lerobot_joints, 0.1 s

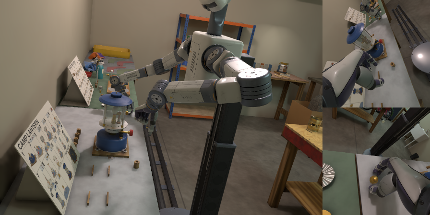R joints 30 51 -46 54 84 -97 -153, 383 -481 836, 0 0 -100, -81 59 0, 40, tips 15 19 124, 23 74 125, 7 74 125, -10 40 66, -22 39 59. L joints 34 91 -56 129 105 -44 -50, 344 277 1062, 0 0 -100, -27 96 0, 27, tips 15 -18 125, 15 -76 125, 6 -43 74, -10 -40 66, -21 -39 60. Torso joints 862. Base. Camera 506 1325 1538, -18 -93 -33, -98 14 15
{"right_j1.pos": 30.0, "right_j2.pos": 51.4, "right_j3.pos": -45.8, "right_j4.pos": 54.2, "right_j5.pos": 84.1, "right_j6.pos": -97.4, "right_j7.pos": -153.0, "right_grip.pos": 41, "right_thumb_x.pos": 15.3, "right_thumb_y.pos": 19.4, "right_thumb_z.pos": 124.4, "right_index_x.pos": 23.5, "right_index_y.pos": 74.1, "right_index_z.pos": 125.4, "right_middle_x.pos": 6.6, "right_middle_y.pos": 74.1, "right_middle_z.pos": 125.0, "right_ring_x.pos": -10.0, "right_ring_y.pos": 40.2, "right_ring_z.pos": 66.2, "right_little_x.pos": -21.7, "right_little_y.pos": 39.3, "right_little_z.pos": 59.2, "left_j1.pos": 33.5, "left_j2.pos": 90.5, "left_j3.pos": -55.7, "left_j4.pos": 128.8, "left_j5.pos": 104.9, "left_j6.pos": -44.2, "left_j7.pos": -49.9, "left_grip.pos": 28, "left_thumb_x.pos": 15.4, "left_thumb_y.pos": -17.8, "left_thumb_z.pos": 124.6, "left_index_x.pos": 15.3, "left_index_y.pos": -76.0, "left_index_z.pos": 125.2, "left_middle_x.pos": 6.3, "left_middle_y.pos": -43.4, "left_middle_z.pos": 74.3, "left_ring_x.pos": -9.9, "left_ring_y.pos": -40.3, "left_ring_z.pos": 66.2, "left_little_x.pos": -21.5, "left_little_y.pos": -39.0, "left_little_z.pos": 59.7, "t1.pos": 861.6, "forward.pos": 0.0, "left.pos": 0.0, "turn_left.pos": 0.0}

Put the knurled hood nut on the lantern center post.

{"right_j1.pos": 30.0, "right_j2.pos": 51.4, "right_j3.pos": -45.8, "right_j4.pos": 54.3, "right_j5.pos": 84.2, "right_j6.pos": -97.4, "right_j7.pos": -153.0, "right_grip.pos": 40, "right_thumb_x.pos": 15.4, "right_thumb_y.pos": 21.8, "right_thumb_z.pos": 124.4, "right_index_x.pos": 23.5, "right_index_y.pos": 71.5, "right_index_z.pos": 125.4, "right_middle_x.pos": 6.6, "right_middle_y.pos": 71.7, "right_middle_z.pos": 125.0, "right_ring_x.pos": -10.0, "right_ring_y.pos": 39.8, "right_ring_z.pos": 66.1, "right_little_x.pos": -21.3, "right_little_y.pos": 38.6, "right_little_z.pos": 59.2, "left_j1.pos": 33.5, "left_j2.pos": 90.6, "left_j3.pos": -55.7, "left_j4.pos": 128.8, "left_j5.pos": 104.9, "left_j6.pos": -44.2, "left_j7.pos": -49.9, "left_grip.pos": 28, "left_thumb_x.pos": 15.5, "left_thumb_y.pos": -18.5, "left_thumb_z.pos": 124.7, "left_index_x.pos": 15.2, "left_index_y.pos": -75.8, "left_index_z.pos": 125.3, "left_middle_x.pos": 6.3, "left_middle_y.pos": -43.4, "left_middle_z.pos": 74.0, "left_ring_x.pos": -9.9, "left_ring_y.pos": -40.3, "left_ring_z.pos": 66.5, "left_little_x.pos": -21.4, "left_little_y.pos": -39.0, "left_little_z.pos": 59.9, "t1.pos": 861.5, "forward.pos": 0.0, "left.pos": 0.2, "turn_left.pos": 0.0}
